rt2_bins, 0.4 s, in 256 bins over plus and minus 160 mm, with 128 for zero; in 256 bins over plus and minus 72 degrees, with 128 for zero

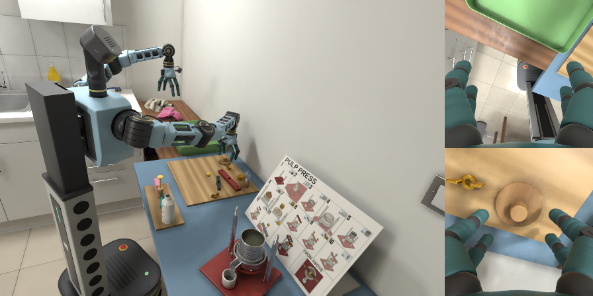R 633 -203 850, -1 0 -100, 6 100 0, 72, tips 19 -44 130, 19 44 131, -19 44 131, -19 -44 131. L 537 200 1132, 0 0 -100, 0 -100 0, 112, tips 19 66 131, 19 -66 131, -19 -66 131, -19 66 131. Base. Camera -354 -947 1508, 70 56 -45, 66 -75 10

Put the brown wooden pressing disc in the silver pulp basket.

0 128 128 127 128 128 128 90 128 128 128 128 128 128 128 128 128 128 128 128 128 128 128 128 128 128 0 128 128 128 128 128 128 128 128 128 128 128 128 128 128 128
